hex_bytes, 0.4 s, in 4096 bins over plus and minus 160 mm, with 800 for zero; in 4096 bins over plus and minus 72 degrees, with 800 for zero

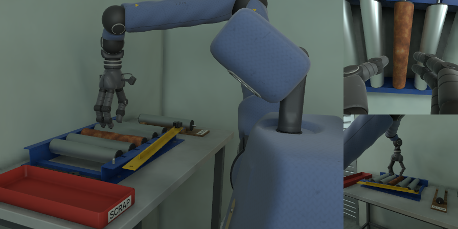R -194 300 1273, 1 100 1, -41 1 -91, 54, tips 0 -39 177, 15 37 178, -15 37 178. Base. Camera 416, 1 21 98, 100 -3 0

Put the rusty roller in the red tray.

7FD80D858800800800A59800800800800800800800800800800800800
